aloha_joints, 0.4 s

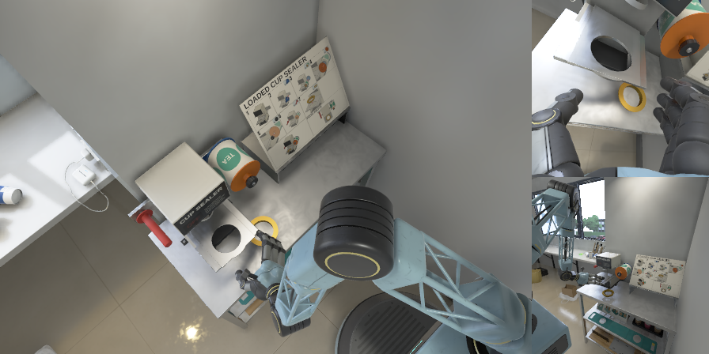R joints -27 50 17 126 55 -61 47, 648 285 142, 80 -15 -58, 12 -91 40, 128, tips 0 -77 176, 30 74 178, 0 75 178, -30 75 178. Torso joints 637. Base. Camera 358 380 1281, 38 -24 -89, -65 -76 -7
[-0.466, 0.870, 0.288, 2.201, 0.956, -1.066, 0.819, 0.84, 0.000, -0.077, 0.176, 0.030, 0.074, 0.178, 0.000, 0.075, 0.178, -0.030, 0.075, 0.178, 0.637, 0.000, 0.000, 0.000]

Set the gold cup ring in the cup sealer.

[-0.265, 0.955, 0.249, 2.238, 0.559, -1.078, 1.094, 0.85, 0.000, -0.077, 0.176, 0.030, 0.074, 0.178, 0.000, 0.076, 0.178, -0.030, 0.075, 0.178, 0.637, 0.000, 0.000, 0.000]
